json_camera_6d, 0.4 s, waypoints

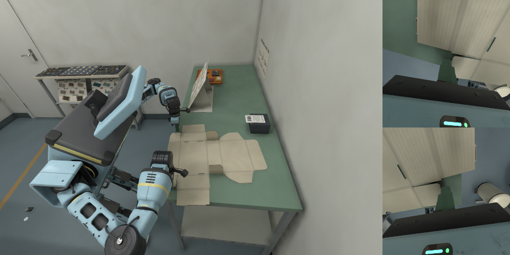R -97 288 866, 9 76 64, -1 64 -77, 0. L -90 12 1195, 8 76 64, -2 65 -76, 0. Base. Camera 802, -8 -76 -64
{"right": {"position": [-0.097, 0.288, 0.866], "rotation": [0.996, -0.062, -0.066, -0.011, 0.642, -0.767], "gripper": 0.000}, "left": {"position": [-0.090, 0.012, 1.195], "rotation": [0.996, -0.051, -0.069, -0.020, 0.645, -0.764], "gripper": 0.000}, "base": [0.000, 0.000, 0.000]}

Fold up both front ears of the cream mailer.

{"right": {"position": [-0.095, 0.304, 0.878], "rotation": [0.996, -0.063, -0.066, -0.010, 0.643, -0.766], "gripper": 0.000}, "left": {"position": [-0.089, 0.025, 1.207], "rotation": [0.996, -0.061, -0.061, -0.007, 0.646, -0.763], "gripper": 0.000}, "base": [0.000, 0.000, 0.000]}
